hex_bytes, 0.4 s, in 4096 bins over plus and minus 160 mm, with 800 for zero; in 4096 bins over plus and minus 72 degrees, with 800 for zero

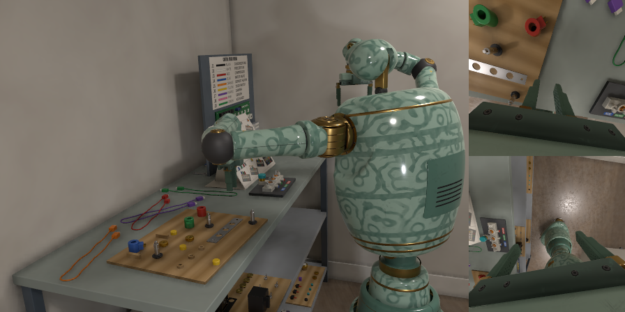R 477 205 1669, 0 100 0, 100 0 -4, 110. L -36 429 1351, 1 100 2, 36 -2 93, 29. Base. Camera 537, -1 23 97, 100 6 0

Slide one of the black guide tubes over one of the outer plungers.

8008008008008008000008F23A17DE800800800BD9800800800
